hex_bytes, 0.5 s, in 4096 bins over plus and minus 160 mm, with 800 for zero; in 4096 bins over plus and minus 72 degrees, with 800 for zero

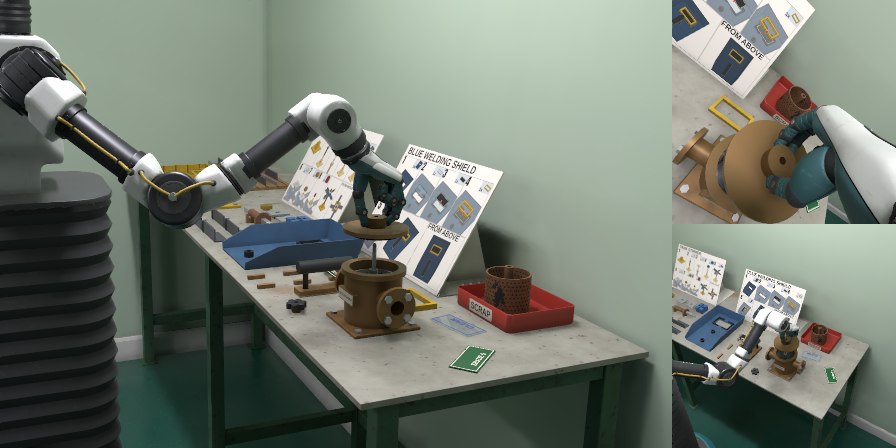R 82 363 1510, 0 100 0, 89 0 46, 30, tips 15 23 124, 24 68 125, 6 68 125, -10 42 56, -22 41 51. Base. Camera 577, 0 24 97, 100 -2 0

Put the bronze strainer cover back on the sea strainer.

84182687C800800800D7D800800800800800800800800800800800800800800800800800800
